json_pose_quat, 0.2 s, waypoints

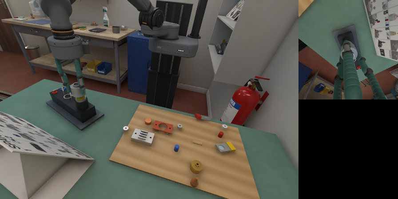R 598 -270 173, 0 0 -100, 99 11 0, 51. Base. Camera 1008 124 507, -78 -16 -60, -26 96 8
{"arm": {"position": [0.598, -0.270, 0.173], "rotation": [0.001, 0.667, 0.745, 0.002], "gripper": 0.051}, "base": [0.000, 0.000, 0.000]}

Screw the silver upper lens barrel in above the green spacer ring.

{"arm": {"position": [0.598, -0.270, 0.163], "gripper": 0.046}}
